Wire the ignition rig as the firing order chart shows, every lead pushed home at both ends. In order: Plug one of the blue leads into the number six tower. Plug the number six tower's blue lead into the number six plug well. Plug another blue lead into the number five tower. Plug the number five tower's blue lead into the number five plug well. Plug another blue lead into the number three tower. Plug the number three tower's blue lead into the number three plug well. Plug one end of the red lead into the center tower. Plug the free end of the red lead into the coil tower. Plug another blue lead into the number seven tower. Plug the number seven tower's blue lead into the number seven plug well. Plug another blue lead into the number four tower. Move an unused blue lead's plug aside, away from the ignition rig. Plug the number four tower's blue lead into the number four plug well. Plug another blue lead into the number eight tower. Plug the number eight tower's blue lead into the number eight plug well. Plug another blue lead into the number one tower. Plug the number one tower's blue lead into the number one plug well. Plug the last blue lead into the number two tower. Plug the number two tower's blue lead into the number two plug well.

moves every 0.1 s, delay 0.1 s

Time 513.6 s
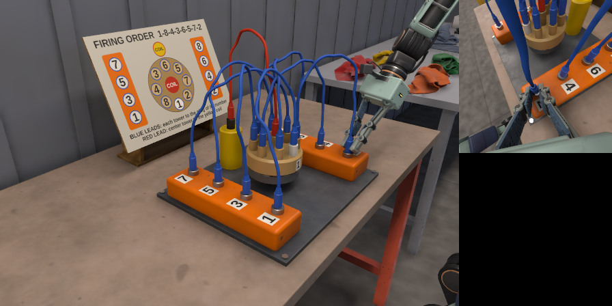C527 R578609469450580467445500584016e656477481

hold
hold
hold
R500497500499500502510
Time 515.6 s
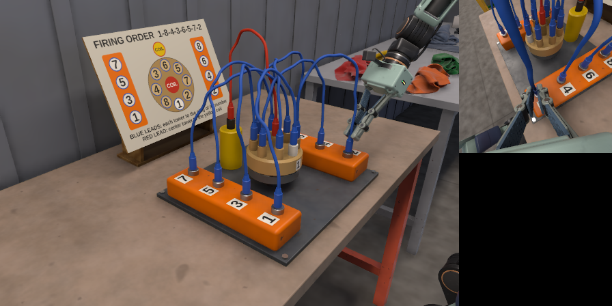C527 R578601469449579466445500584010e658472474

R501510500
R502515500
R502517500
R502517500
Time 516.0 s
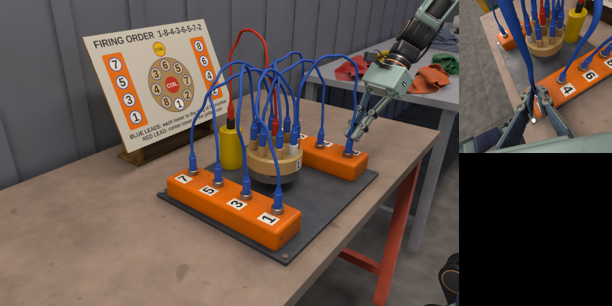C527 R578602469447578466445500584010e659473477

hold
R501511499
R500505499
R499500499
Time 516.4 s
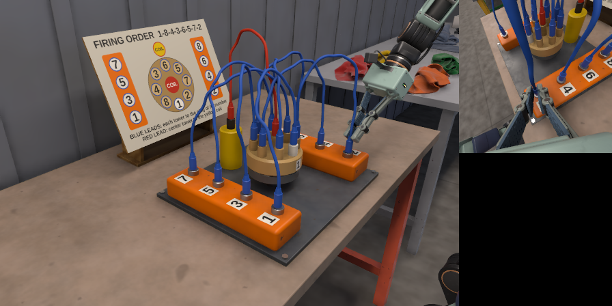C527 R578602469447578466445500584011e659473476

R499495499
hold
hold
R500495500
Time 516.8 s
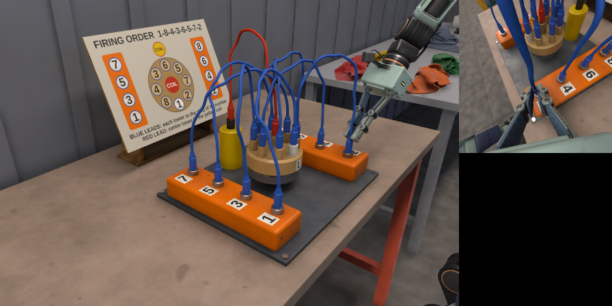C527 R578602469450580467445500584011e658472474

hold
R500496500500500501515
hold
hold
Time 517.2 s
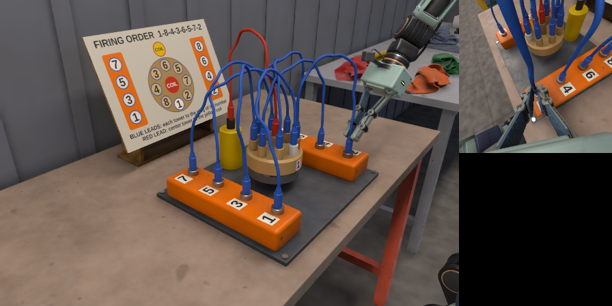C527 R577601469449580467445500584014e658472474

hold
R502500501
R508492505
R515482510
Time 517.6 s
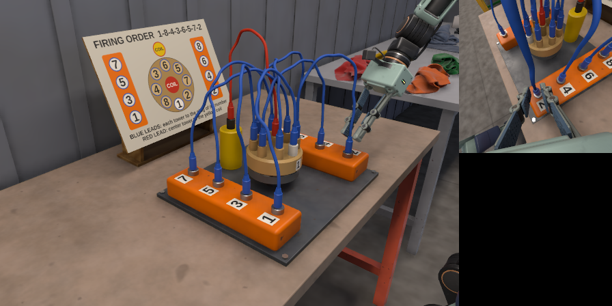C527 R578600469449579467445500584026e659471472

R522473518
R526467525499499500506
R526461529499499499500
R524459528
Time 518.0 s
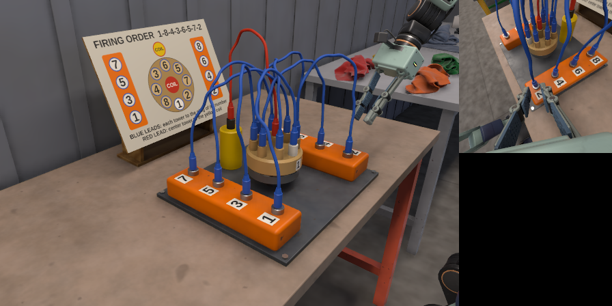C527 R588587478449579466445500583028e666465461

R523460524500500498500
R522462522501500498500
R516471516502499499500
R508480510
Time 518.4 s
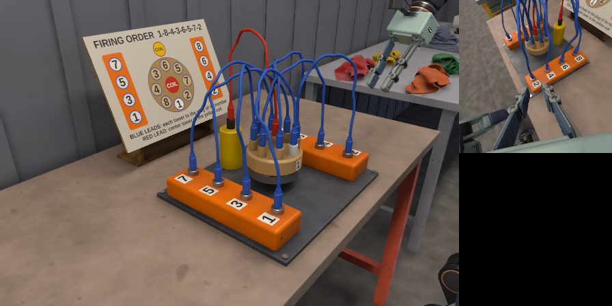C527 R597570488451581467445500583032e670461451

R503490505
hold
hold
hold
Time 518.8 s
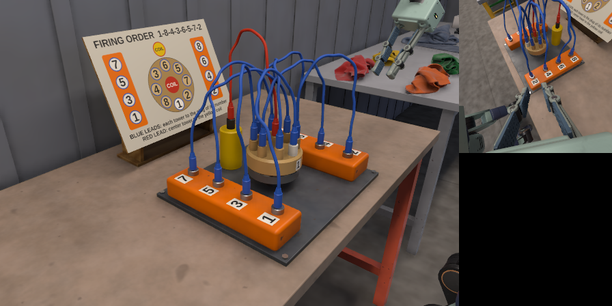C527 R599566490451581467444500583032e671461450

hold
hold
hold
hold
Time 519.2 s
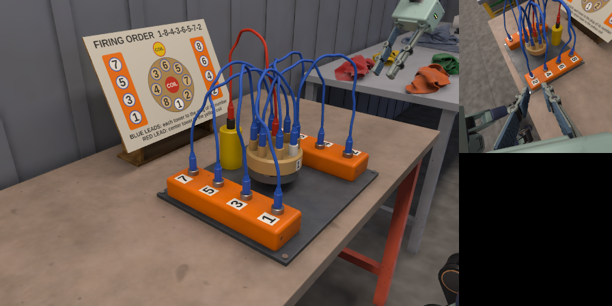C527 R599567490451581467444500583032e671461450

hold
hold
hold
hold
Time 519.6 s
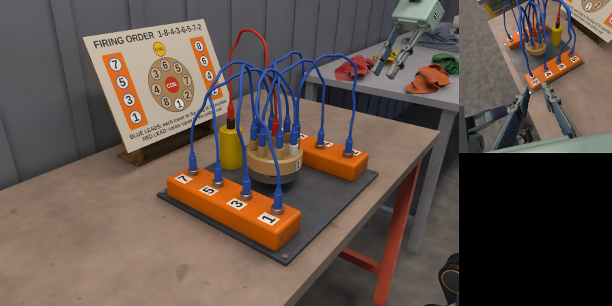C527 R599567490451581467444500583032e671461450

done
